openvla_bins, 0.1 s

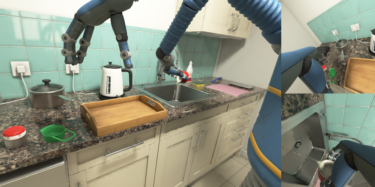R 297 -126 1136, 81 44 39, -31 -24 92, 78, tips 27 22 198, 37 127 200, 7 126 200, -22 119 194. L -132 -114 527, -7 95 32, 98 13 -16, 154, tips 26 17 196, 37 -167 199, 7 -168 200, -22 -169 194. Camera 380, 7 -94 -32

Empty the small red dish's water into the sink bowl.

129 123 126 131 131 117 106 128 128 128 128 128 128 128 128 128 128 128 128 128 128 128 128 128 128 255 128 128 128 128 128 128 128 128 128 128 128 128
